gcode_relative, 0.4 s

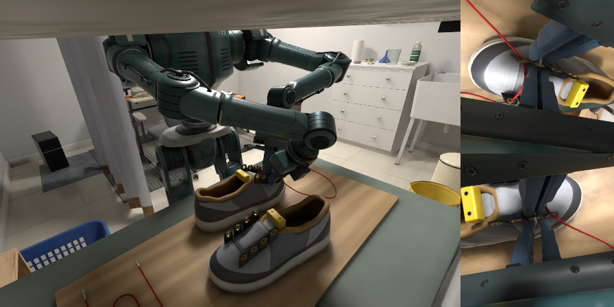R 432 18 95, -56 -4 -83, -1 100 -4, 12. L 398 21 102, 18 -38 -91, 9 -91 40, 3. Base. Camera 832 -354 447, -77 46 -45, 53 85 -6

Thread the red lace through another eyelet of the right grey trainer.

T1 G91 G1 X0.0 Y0.0 Z0.0 A0.0 B0.0 C0.2 S0.0
T2 G91 G1 X0.0 Y0.0 Z0.0 A0.0 B0.0 C0.0 S0.0
